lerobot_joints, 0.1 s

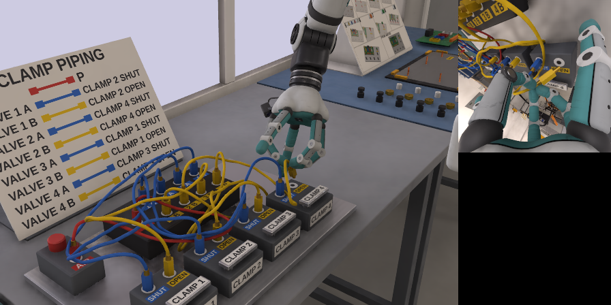R joints 2 40 118 48 50 117, 450 128 106, -22 58 -79, -94 -35 0, 2, tips 0 -8 134, 99 -32 140, 6 8 133, -6 6 133, -103 -34 137. Torso joints 802. Base. Camera -2 843 558, 57 -69 -45, -77 -64 -1
{"j1.pos": 2.3, "j2.pos": 39.7, "j3.pos": 118.2, "j4.pos": 47.8, "j5.pos": 50.1, "j6.pos": 117.0, "grip.pos": 1, "thumb_x.pos": 0.0, "thumb_y.pos": -8.3, "thumb_z.pos": 133.9, "index_x.pos": 99.1, "index_y.pos": -32.3, "index_z.pos": 139.8, "middle_x.pos": 5.7, "middle_y.pos": 7.8, "middle_z.pos": 132.5, "ring_x.pos": -6.0, "ring_y.pos": 5.9, "ring_z.pos": 132.9, "little_x.pos": -103.3, "little_y.pos": -33.7, "little_z.pos": 137.0, "t1.pos": 801.6, "forward.pos": 0.0, "left.pos": 0.0, "turn_left.pos": 0.0}

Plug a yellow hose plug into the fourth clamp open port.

{"j1.pos": 1.6, "j2.pos": 41.1, "j3.pos": 117.6, "j4.pos": 48.8, "j5.pos": 49.4, "j6.pos": 116.4, "grip.pos": 0, "thumb_x.pos": 0.0, "thumb_y.pos": -2.7, "thumb_z.pos": 129.6, "index_x.pos": 98.3, "index_y.pos": -32.2, "index_z.pos": 140.3, "middle_x.pos": 2.9, "middle_y.pos": 4.3, "middle_z.pos": 129.8, "ring_x.pos": -2.1, "ring_y.pos": 2.8, "ring_z.pos": 129.8, "little_x.pos": -100.1, "little_y.pos": -32.6, "little_z.pos": 139.2, "t1.pos": 801.6, "forward.pos": 0.0, "left.pos": 0.0, "turn_left.pos": 0.0}
